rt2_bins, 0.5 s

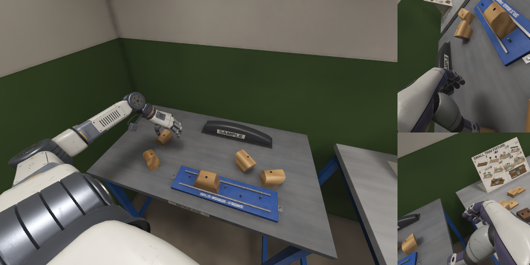R 469 -357 1129, 28 77 -57, 94 -34 0, 82, tips 15 -1 125, 21 95 126, 4 95 125, -12 96 122, -28 96 106. L 474 506 1009, 21 12 -97, -53 85 0, 82, tips 15 1 124, 21 -95 126, 4 -95 126, -12 -96 122, -27 -93 108. Base. Camera 116 50 1534, 59 45 -68, 60 -80 0

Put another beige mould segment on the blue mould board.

0 128 128 128 128 128 128 38 128 128 128 128 128 128 128 128 128 128 128 128 128 128 128 133 169 122 153 86 71 39 128 128 128 128 128 128 128 128 128 128 128 128 128 128 128 128 128 128
